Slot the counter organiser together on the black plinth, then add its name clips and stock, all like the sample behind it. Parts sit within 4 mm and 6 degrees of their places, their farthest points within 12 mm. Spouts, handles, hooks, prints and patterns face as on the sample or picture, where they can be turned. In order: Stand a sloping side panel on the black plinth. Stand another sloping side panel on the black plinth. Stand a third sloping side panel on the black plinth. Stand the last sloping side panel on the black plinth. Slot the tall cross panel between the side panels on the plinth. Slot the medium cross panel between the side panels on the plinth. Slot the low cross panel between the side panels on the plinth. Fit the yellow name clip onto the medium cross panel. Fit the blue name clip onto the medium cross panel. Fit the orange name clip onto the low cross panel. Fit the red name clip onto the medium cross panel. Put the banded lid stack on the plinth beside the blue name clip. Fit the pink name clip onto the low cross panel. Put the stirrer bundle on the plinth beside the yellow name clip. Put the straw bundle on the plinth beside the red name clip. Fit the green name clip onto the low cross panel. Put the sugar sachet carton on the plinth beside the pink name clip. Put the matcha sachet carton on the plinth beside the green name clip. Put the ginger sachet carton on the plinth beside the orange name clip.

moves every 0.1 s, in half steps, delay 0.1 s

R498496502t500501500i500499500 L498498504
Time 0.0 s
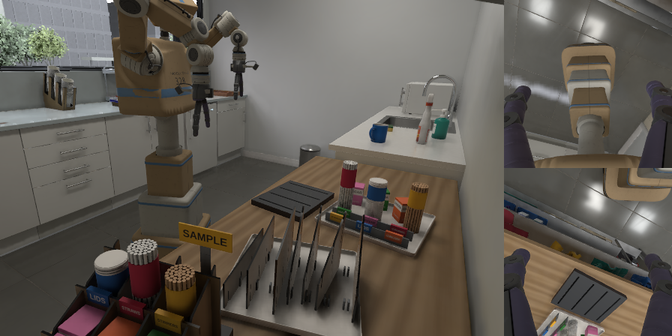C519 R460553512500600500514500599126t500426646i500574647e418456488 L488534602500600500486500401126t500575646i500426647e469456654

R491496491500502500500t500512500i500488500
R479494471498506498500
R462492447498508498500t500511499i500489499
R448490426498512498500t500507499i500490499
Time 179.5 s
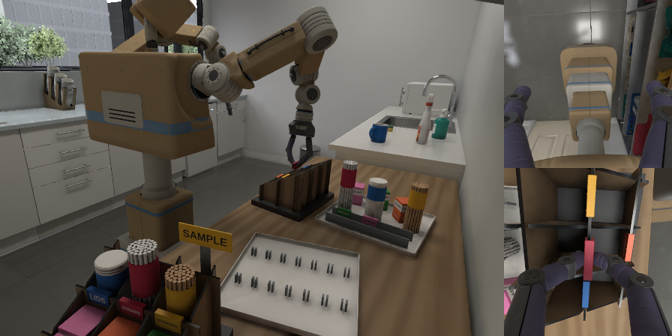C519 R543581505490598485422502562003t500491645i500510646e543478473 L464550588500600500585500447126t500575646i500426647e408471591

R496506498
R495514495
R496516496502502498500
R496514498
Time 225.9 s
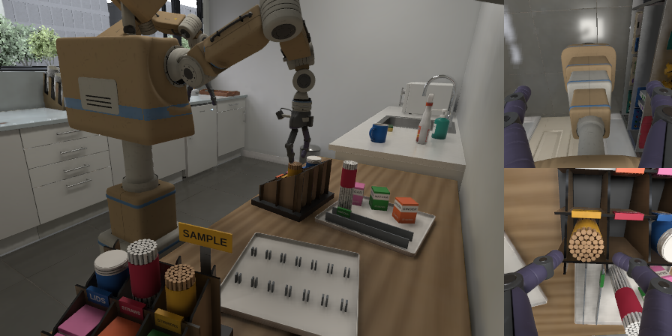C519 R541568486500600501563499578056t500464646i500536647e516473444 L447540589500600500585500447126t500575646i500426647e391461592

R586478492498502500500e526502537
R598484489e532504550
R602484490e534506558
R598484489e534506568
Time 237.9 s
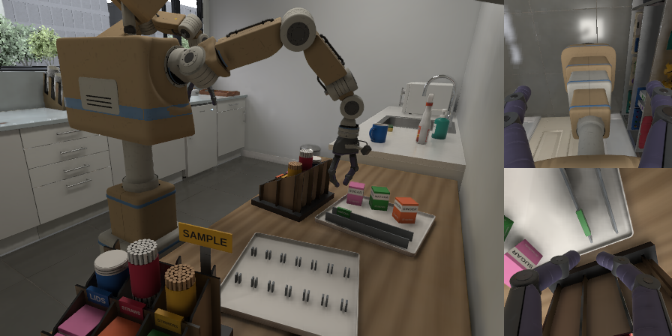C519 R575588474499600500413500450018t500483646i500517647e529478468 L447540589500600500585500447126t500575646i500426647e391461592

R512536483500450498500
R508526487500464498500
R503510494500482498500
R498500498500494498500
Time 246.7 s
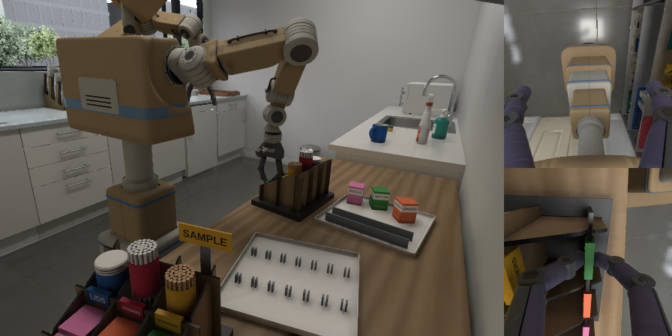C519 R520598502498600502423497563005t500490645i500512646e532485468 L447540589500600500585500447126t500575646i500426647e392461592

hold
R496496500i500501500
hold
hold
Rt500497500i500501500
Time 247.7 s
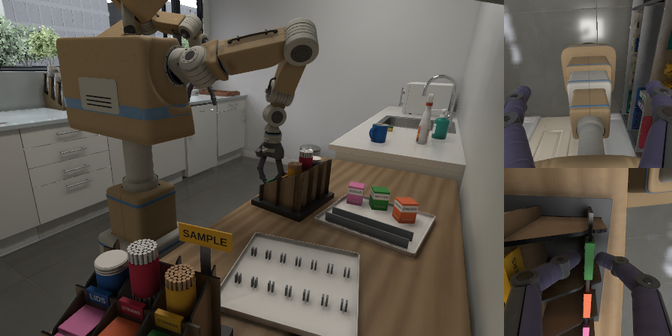C519 R520598502498600502423497564017t500483646i500516646e532485468 L447540589500600500585500447126t500575646i500426647e392461592

R496436498
R498416500
R496410500e462426483
R496408498e454424483
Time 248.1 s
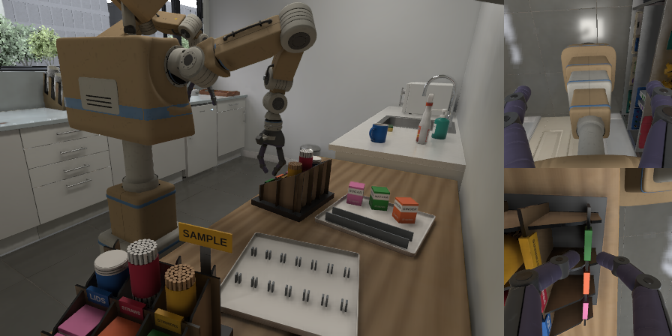C519 R520585502498600502423497563018t500482646i500517646e527476463 L447540589500600500585500447126t500575646i500426647e391461592

R498406498
R498410498
R496432500
R498452500
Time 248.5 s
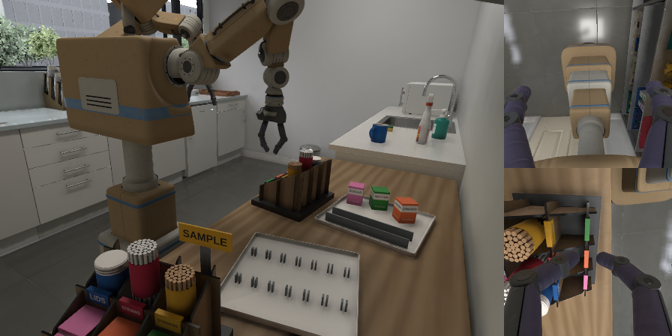C519 R520566502499600502423498564018t500482646i500517646e516460458 L447540589500600500585500447126t500575646i500426647e392461592

R498474500
R498490500
hold
hold
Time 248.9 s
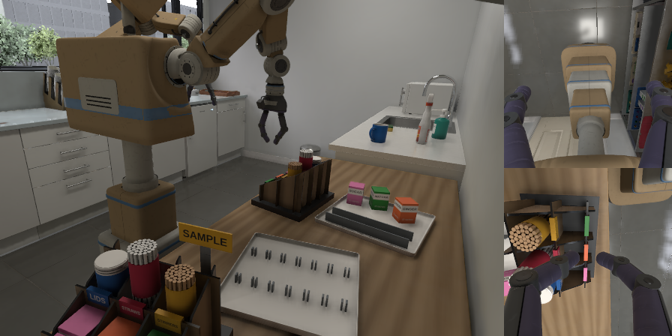C519 R520560502498600502423497564018t500482646i500517646e512457457 L447540589500600500585500447126t500575646i500426647e392461592

hold
B506495500
B517486500
B526477500
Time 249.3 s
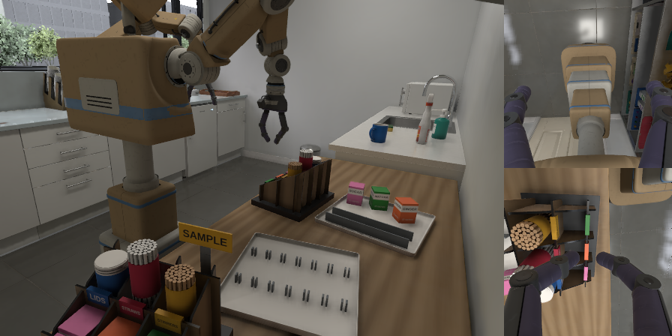C519 R521559503499600502423498564018t500482646i500517646e513457457 L448539589500600500585500447126t500575646i500426647e393461592

B531473500
B531474500
B526478500
B516486500
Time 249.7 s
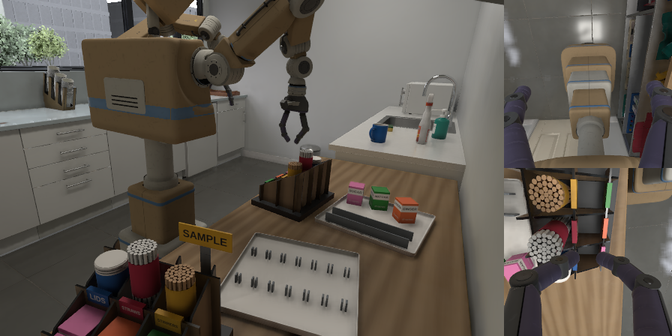C519 R540561508498600502423497564018t500482646i500517646e529457462 L467540595499600500585501447126t500575646i500426647e409461597

hold
hold
hold
hold
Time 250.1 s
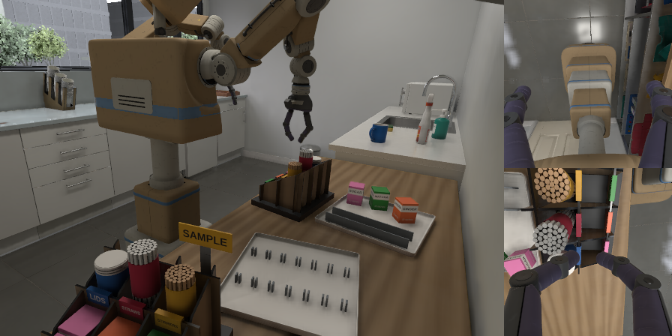C519 R541559509499600502423498564018t500482646i500517646e533456463 L468539595500600500585500447126t500575646i500426647e413460599

hold
hold
hold
hold
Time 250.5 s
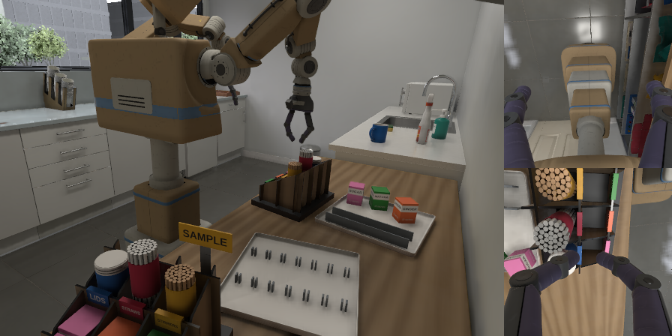C519 R542560509498600502423497564018t500482646i500517646e534457464 L470540596500600500585500447126t500575646i500426647e414461598

R512492497500514500500t500490500i500510500
R537490496500528500500t500478500i500522500
R559494495498544500500
R573500494498556500500i500514500
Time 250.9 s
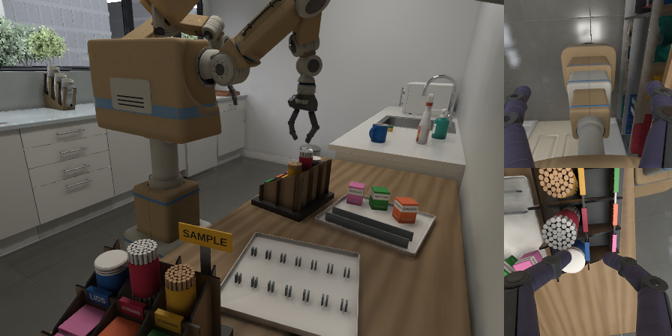C519 R548559509498600502433497574044t500468646i500529647e534457463 L469540596500600500585500447126t500575646i500426647e414461599

R579510493498564500500
R582522491498566498500 L496498500
R584530492496566498500
R582536491496564498500
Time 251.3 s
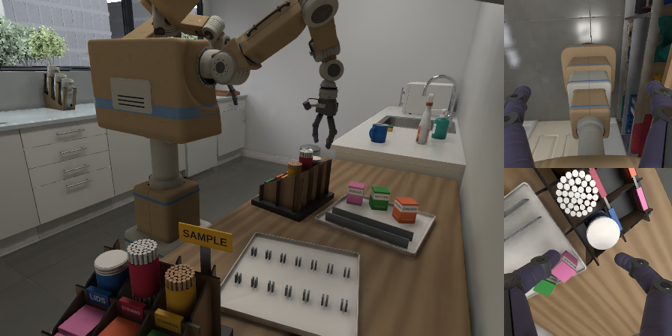C519 R566563507498600501476499597061t500460646i500538646e540462466 L469540596500600500585500447126t500575646i500426647e414461599

R577544493498560496500
R573552494498558496500
R565562493500552496500
R555566494500544496500
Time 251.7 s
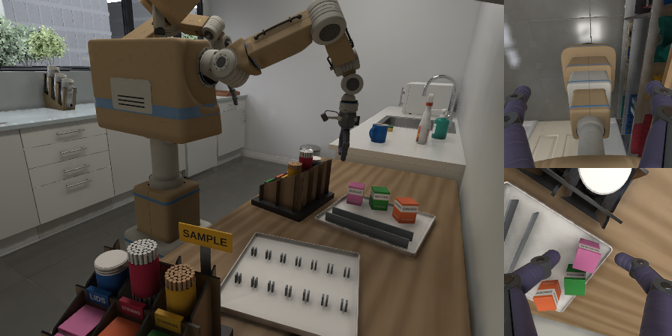C519 R584574506499600499521501598061t500460646i500538646e548472473 L469540596500600500585500447126t500575646i500426647e413461599

R541556497500534496500
R524538499500522498500
R510518499500510498500
hold
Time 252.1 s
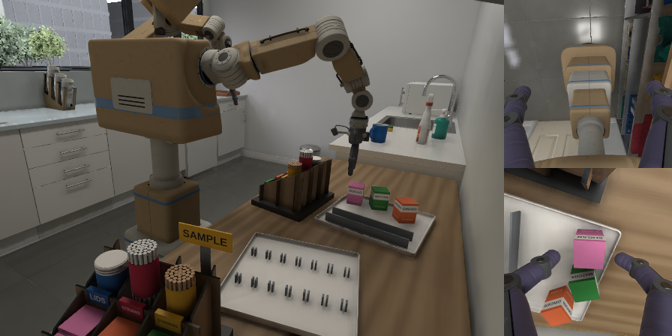C519 R592585505499600499542501591061t500460646i500538646e553482479 L469540596500600500585500447126t500575646i500426647e413461599

hold
hold
R498514500
R498534500500500498500
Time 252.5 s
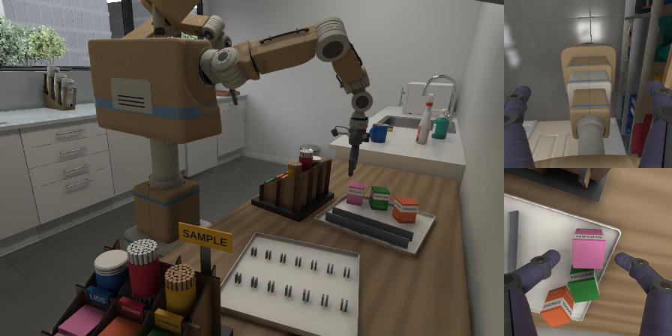C519 R592586505500600500542500591061t500460646i500538646e554482479 L469540596500600500585500447126t500575646i500426647e413461599

R498540500
R498538500
R496532498
R496524498
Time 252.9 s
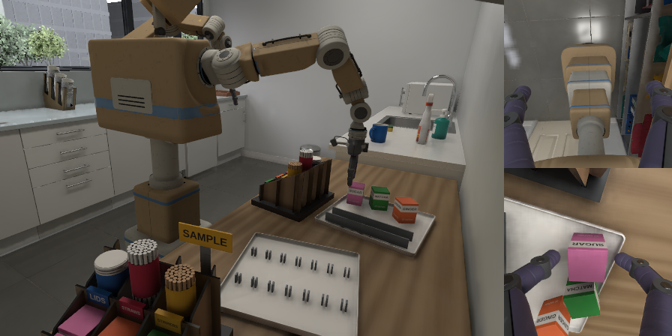C519 R593595505500600499542501591061t500460646i500538646e555487481 L469540596500600500585500447126t500575646i500426647e413461599

R496510500
R496500500
hold
Rt500505500i500495500
hold
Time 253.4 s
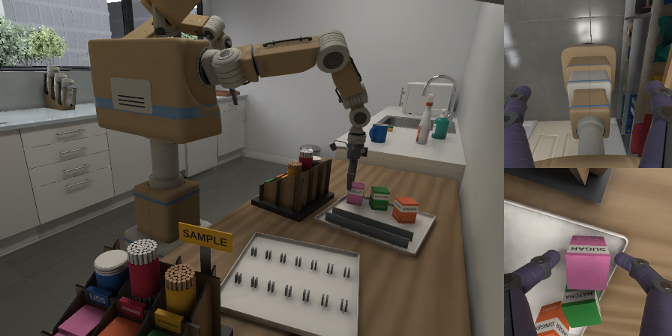C519 R593598505501600500542500591061t500460646i500538646e556490482 L469540596500600500585500447126t500575646i500426647e413461599

Rt500505500i500495500
Rt500505500i500495500
Rt500505500i500495500
Ri500495500
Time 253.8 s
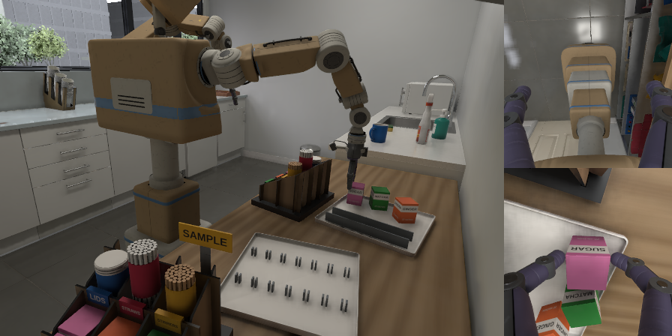C519 R593598505501600500542500591049t500467646i500533647e556490482 L469540596500600500585500447126t500575646i500426647e413461599

Rt500501500i500498500
Rt500504499i500493498
Rt500508498i500488497
Rt500509498i500486497
R496494498t500509498
R496484498
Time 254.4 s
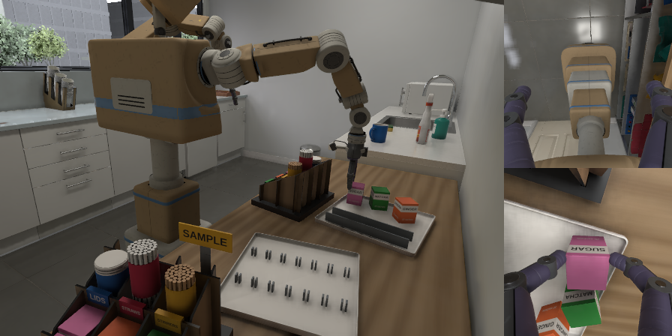C519 R593598505501600500542500591046t500468646i500531646e556490482 L469540596500600500585500447126t500575646i500426647e413461599

R496474500t500509498
R496468500
R498466500
R498476500
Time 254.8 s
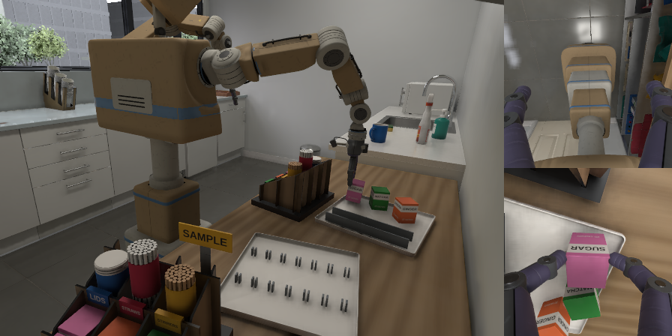C519 R593594505501600500542500591046t500468646i500531646e555487481 L469540596500600500585500447126t500575646i500426647e413461599

hold
R496496498
hold
hold
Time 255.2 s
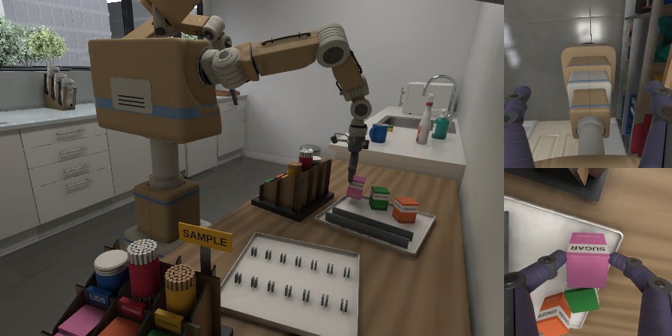C519 R593592505501600500542500591046t500468646i500531646e555486480 L469540596500600500585500447126t500575646i500426647e413461599

hold
R492474501
R488448503500502498500
R477426507e485454490
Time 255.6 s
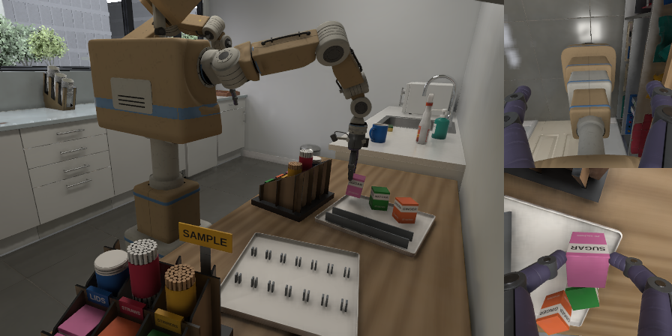C519 R592589505501600500542500591046t500468646i500531646e554485479 L469540596500600500585500447126t500575646i500426647e413461599

R469408510498504498500
R464400512496506498500
R464402514496506498500
R462406514496504498500
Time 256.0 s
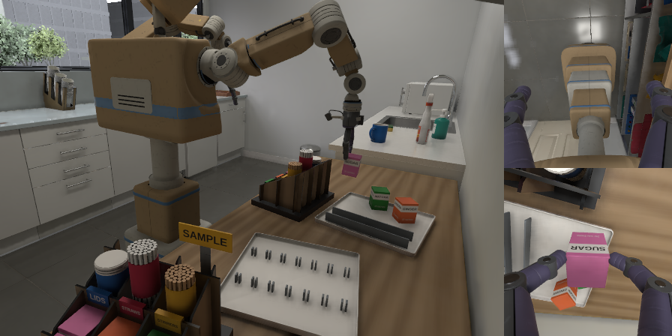C519 R586569508503600499545500589046t500468646i500531646e549473475 L469540596500600500585500447126t500575646i500426647e413460599

R458414515496504498500
R445438524496508498500
R428464530496510496500
R415484534495510493500
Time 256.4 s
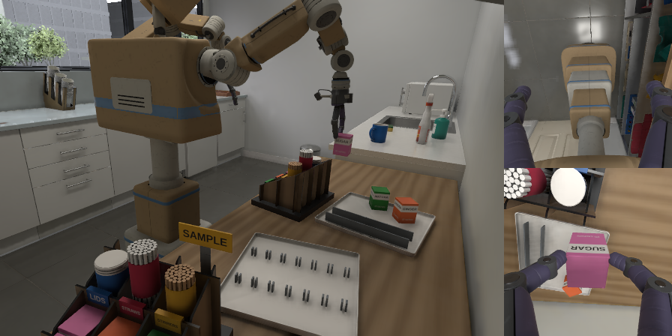C519 R576554513506600496550500587046t500468646i500531646e543463473 L469540596500600500585500447126t500575646i500426647e414461599

R403492541495512493500
R398496543495514493500
R400500543495514493500
R405506539495512493500e499490564
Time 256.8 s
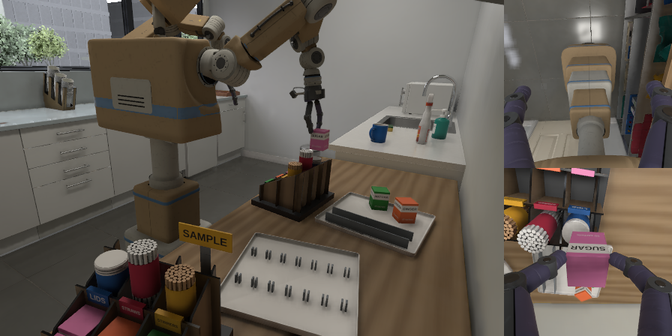C519 R556553521512599491558500582046t500468646i500531646e541458478 L469540596500600500585500447126t500575646i500426647e414461599

R418514533496510496500e511510564
R441534523498508498500e519524559
R466552514e535550546
R481554508e564600524
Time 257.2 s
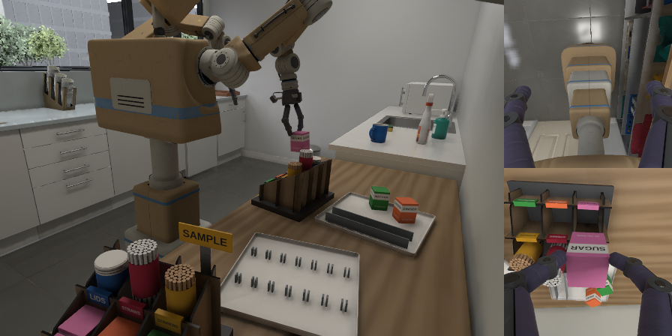C519 R542559528516598487563500578046t500468646i500531646e542458493 L469540596500600500585500447126t500575646i500426647e414461598

R494542501e568624504
R500522496e539582494
hold
hold
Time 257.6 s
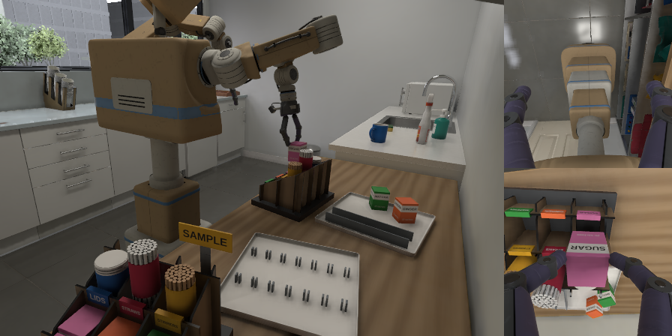C519 R541567528515598487563501577046t500468646i500531646e553478495 L470540595500600500585500447126t500575646i500426647e414461598

R494496501500500498500
hold
hold
hold
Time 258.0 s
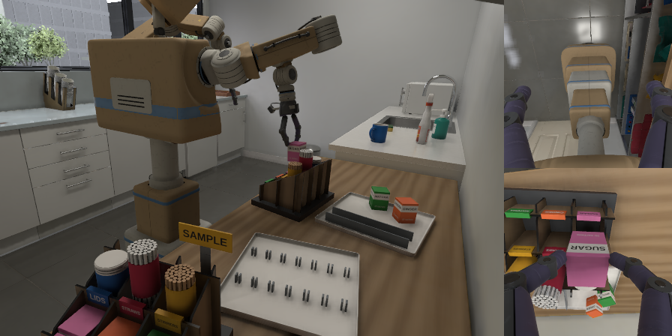C519 R541567528515598487563500577046t500468646i500531646e553478495 L469540596500600500585500447126t500575646i500426647e414461599

hold
R496472500
R494448499e487466486
R494444499e482454486
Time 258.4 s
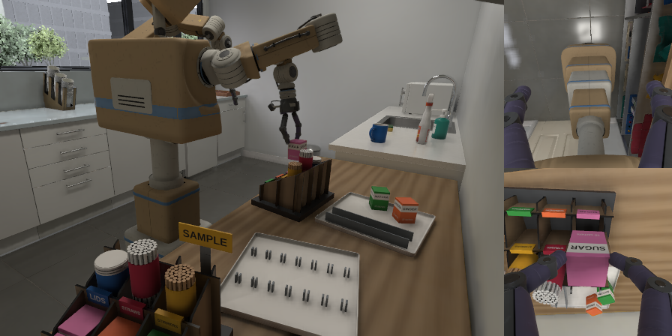C519 R541564528515598488563500577046t500468646i500531646e553477495 L469540596500600500585500447126t500575646i500426647e414461599

R496450500e479456488
R498468500
R496486500
hold
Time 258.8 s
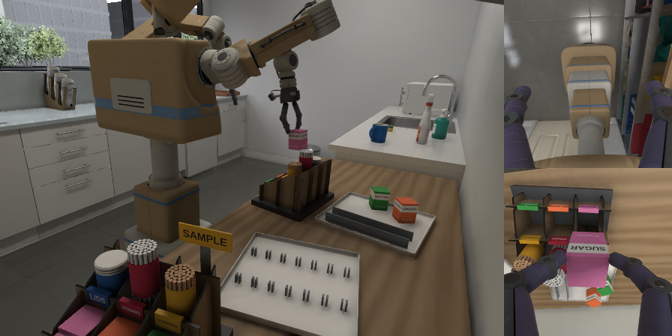C519 R541555528515598488563500577046t500468646i500531646e549469491 L469540596500600500585500447126t500575646i500426647e414461598

hold
B501501500
B506505500
B514513500
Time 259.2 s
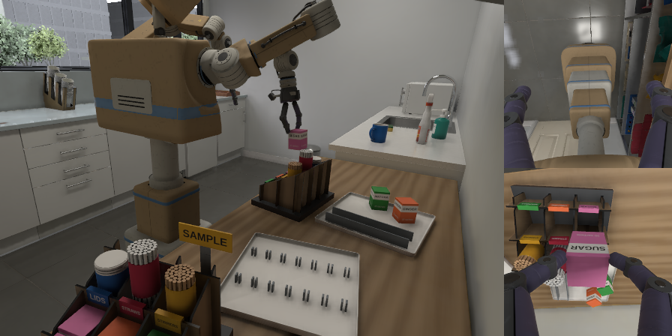C519 R541555528515598488563500577046t500468646i500531646e549469492 L469540596500600500585500447126t500575646i500426647e414461599

B520518500
R495496507 B519517500
B512511500
hold
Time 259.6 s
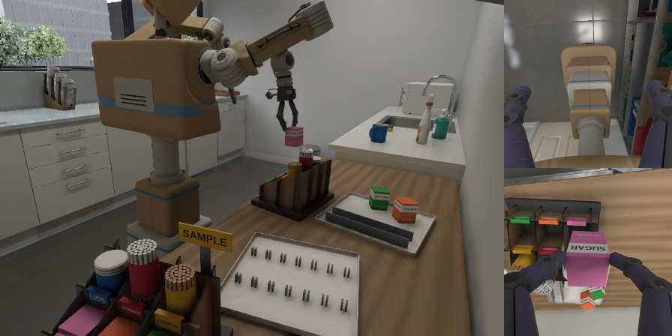C519 R538555540516598487563500577046t500468646i500531646e547468502 L467540608500600499585500447126t500575646i500426647e412461609

hold
hold
hold
hold
